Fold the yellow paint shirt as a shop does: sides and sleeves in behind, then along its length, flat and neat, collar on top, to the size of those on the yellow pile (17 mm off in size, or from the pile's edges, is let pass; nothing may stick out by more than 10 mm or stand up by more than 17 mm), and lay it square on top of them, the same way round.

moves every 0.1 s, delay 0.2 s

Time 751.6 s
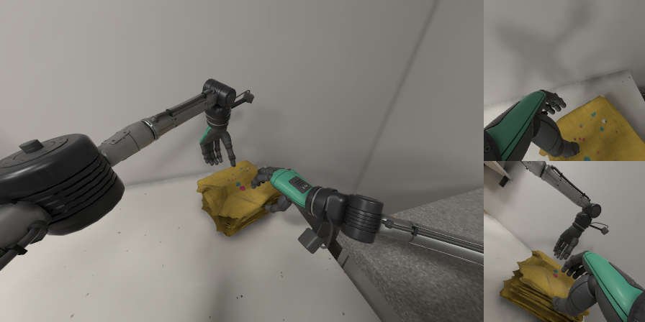C532 R513583337458578546452438562050t515515624i521580625m504579625r488580621l472582610e618555256 L487578375527594477558466426072t515497625i521410626m504409625r487409621l473410609e446536293 E498522

L500505501
L501506500
L500506500
L500506500
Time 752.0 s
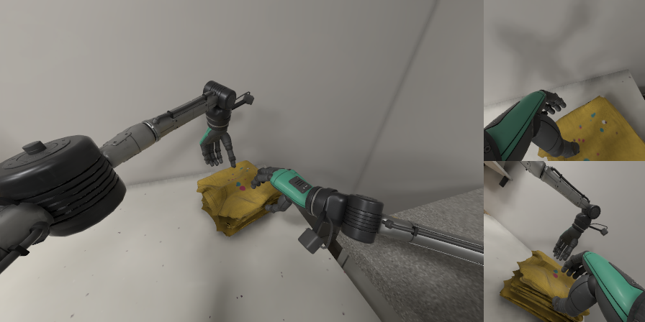C532 R513583337458578546452438562050t515515624i521580625m504579625r488580621l472582610e618555256 L487580375527594477558466426072t515497625i521410626m504409625r487409621l473410609e446536293 E498522

L500506500
L500506499
L500505499
L500505499
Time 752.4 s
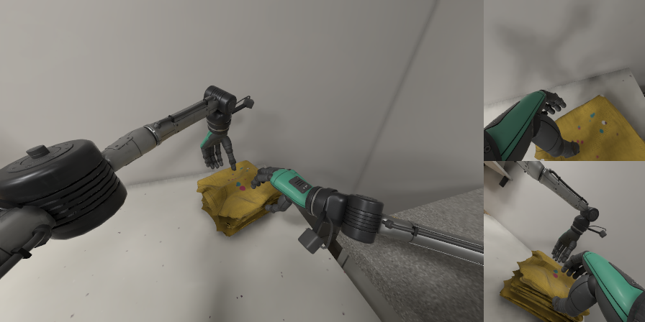C532 R513583337458578546452438562050t515515624i521580625m504579625r488580621l472582610e618555256 L487583375527594477558466426072t515497625i521410626m504409625r487409621l473410609e446538293 E498522

L500505499
L501506498
L501506498
L502505497
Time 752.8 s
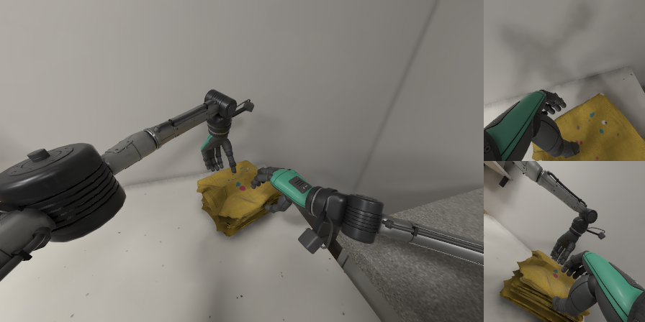C532 R513583337458578546452438562050t515515624i521580625m504579625r488580621l472582610e618555256 L487585375526594477558466426072t515497625i521410626m504409625r487409621l473410609e445539293 E498522

L502503497
L503501496
L503500495
L504500495
